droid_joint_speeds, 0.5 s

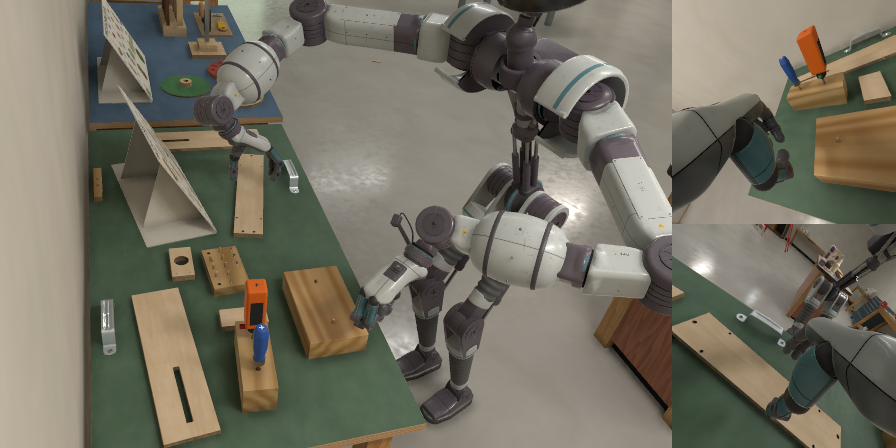R joints 105 55 -104 84 -65 98 41, 614 -393 877, -2 3 -100, -97 25 2, 93, tips 21 1 153, 30 115 155, 6 115 155. L joints 87 66 -83 123 30 -73 83, 665 299 929, 10 2 -99, -96 -26 -10, 4, tips 24 -41 133, 26 -77 136, 8 -54 93. Torso joints 488. Base. Camera 1322 1001 1888, -48 -64 -60, -85 51 13

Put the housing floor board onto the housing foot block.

[-0.03, 0.05, 0.03, -0.01, 0.07, -0.13, 0.28, 0.22, 0.000, 0.000, 0.000, 0.000, 0.000, 0.000, 0.000, 0.000, 0.000, 0.00, 0.00, 0.00, 0.00, 0.00, 0.00, 0.00, 0.97, 0.000, 0.000, 0.000, 0.000, 0.000, 0.000, 0.000, 0.000, 0.000, 0.000, 0.000, 0.000, 0.000]
